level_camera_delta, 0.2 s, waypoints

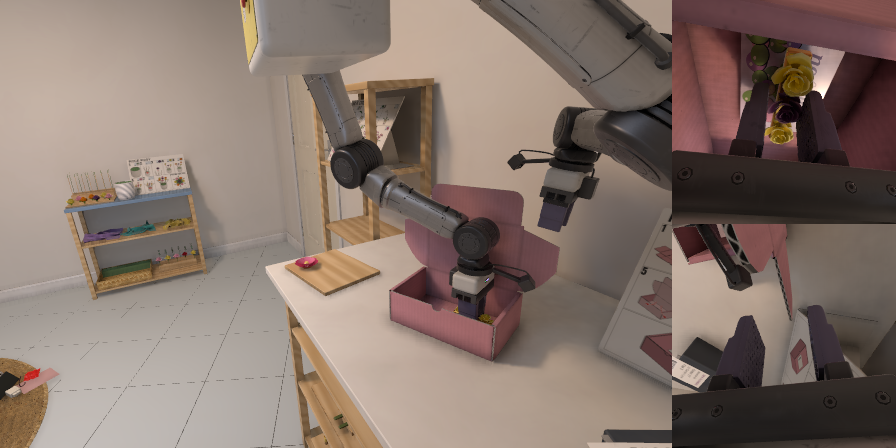R 407 241 668, -13 99 7, 69 4 73, 38. L 266 449 688, -1 100 0, -68 0 -73, 27. Base. Camera 1293, -2 31 95, 100 7 0

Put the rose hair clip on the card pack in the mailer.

R500500500 L500512500500500500496 B500500500
